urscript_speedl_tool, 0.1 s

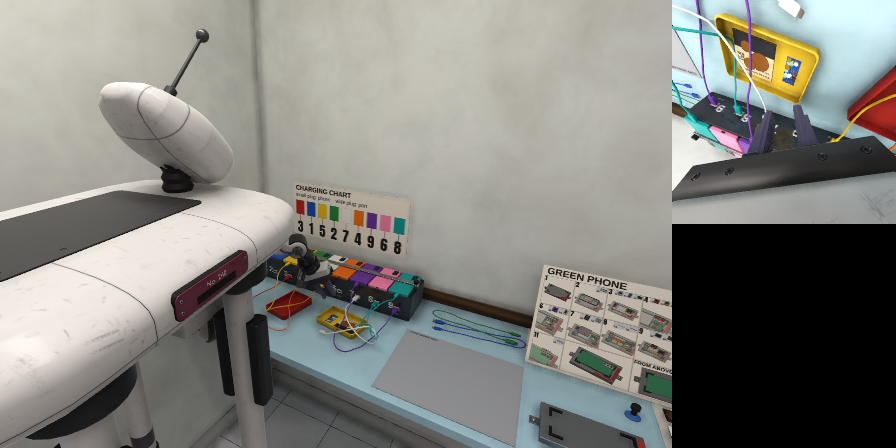R -17 658 1106, 45 88 16, -88 42 20, 27. Base. Camera 752, 1 34 94, 100 -2 0

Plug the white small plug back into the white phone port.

speedl(in_tool([0.131, 0.031, -0.037, -0.95, -0.32, -0.61]), a=5)
rq_move(193)
set_base([0.000, 0.000, 0.00])
